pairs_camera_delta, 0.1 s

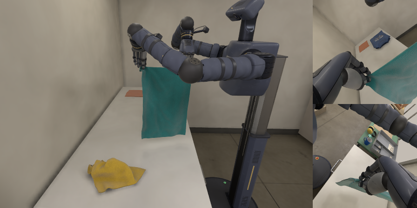R 175 -206 946, 1 84 55, -4 55 -84, 0, tips 16 33 124, 22 48 125, 3 47 125, -13 47 122, -28 49 109. L -70 -208 952, 1 83 55, -2 55 -83, 0, tips 16 -36 124, 22 -51 126, 2 -47 125, -13 -47 122, -27 -49 109. Base. Camera 1487, 0 -93 -38

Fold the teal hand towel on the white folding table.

R: position x=+1 y=-21 z=-4 rotation rx=+0.3 ry=+0.0 rz=+0.0 thumb thumb_x=+6 thumb_y=+45 thumb_z=-25 index index_x=-4 index_y=-25 index_z=-13 middle middle_x=+2 middle_y=-13 middle_z=-8 ring ring_x=+0 ring_y=+0 ring_z=+0 little little_x=+0 little_y=+0 little_z=+0 | L: position x=+1 y=-21 z=-3 rotation rx=+0.5 ry=+0.4 rz=+0.3 thumb thumb_x=+6 thumb_y=-46 thumb_z=-26 index index_x=-5 index_y=+28 index_z=-15 middle middle_x=+3 middle_y=+13 middle_z=-7 ring ring_x=+0 ring_y=-1 ring_z=+0 little little_x=+0 little_y=+0 little_z=+0 | base forward=+0 left=+0 turn_left=+0.0
